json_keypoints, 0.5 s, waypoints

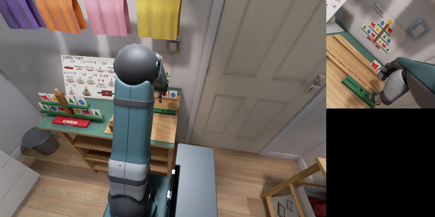R 82 -575 1018, 0 -4 -100, 1 -100 4, 46, tips 15 16 125, 21 77 125, 4 77 125. Base. Head -80 47. Camera -46 95 1650, 12 -67 -73, -98 -17 0
{"arm": {"points": [81.5, -570.0, 1138.1, 81.4, -542.1, 1016.9, 82.0, -607.8, 1019.6], "thumb": [15.4, 16.3, 124.6], "index": [21.3, 77.2, 125.2], "middle": [3.9, 77.1, 125.0]}, "base": [0.0, 0.0, 0.000], "head": [-1.396, 0.821]}

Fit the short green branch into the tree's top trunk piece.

{"arm": {"points": [75.3, -588.9, 1016.1, 75.6, -599.5, 892.4, 75.7, -659.3, 913.9], "thumb": [15.5, 17.4, 123.9], "index": [21.3, 76.0, 125.2], "middle": [3.9, 75.5, 125.0]}, "base": [-0.1, 0.0, 0.000]}
